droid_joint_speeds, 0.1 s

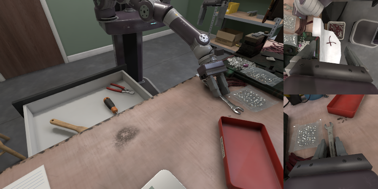R joints -27 77 23 18 -68 28 -95, 744 48 171, 82 -7 -57, -10 -100 -1, 32. L joints 11 19 3 111 28 43 59, 463 197 336, 19 -29 -94, -98 -5 -19, 94. Torso joints 596. Camera 1006 -410 542, -69 31 -65, 43 90 -2

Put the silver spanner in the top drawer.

[0.00, -0.04, 0.07, -0.01, -0.02, 0.00, 0.02, 0.66, 0.00, 0.00, 0.00, 0.01, 0.00, 0.00, 0.00, 0.00, 0.001]
